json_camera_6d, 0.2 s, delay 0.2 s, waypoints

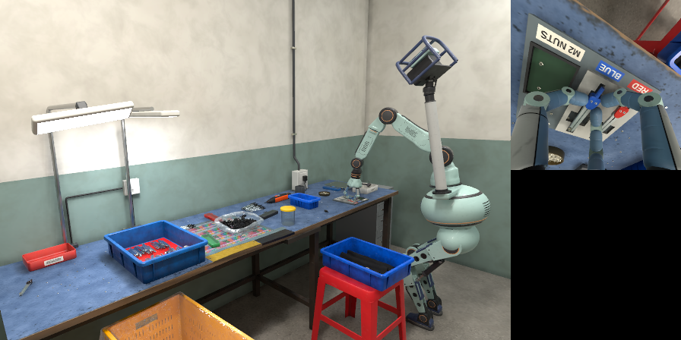R 649 198 2208, -6 97 22, -75 10 -66, 18, tips 0 -21 132, 14 8 132, -11 7 132. Base. Camera 622, -3 -98 -18
{"arm": {"position": [0.649, 0.198, 2.208], "rotation": [0.663, 0.198, -0.722, -0.747, 0.101, -0.657], "gripper": 0.018, "thumb": [0.000, -0.021, 0.132], "index": [0.014, 0.008, 0.132], "middle": [-0.011, 0.007, 0.132]}, "base": [0.000, 0.000, 0.000]}

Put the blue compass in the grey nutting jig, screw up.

{"arm": {"position": [0.649, 0.198, 2.209], "rotation": [0.663, 0.198, -0.722, -0.747, 0.102, -0.657], "gripper": 0.039, "thumb": [0.000, -0.031, 0.133], "index": [0.024, 0.013, 0.132], "middle": [-0.023, 0.013, 0.132]}, "base": [0.000, 0.000, 0.000]}
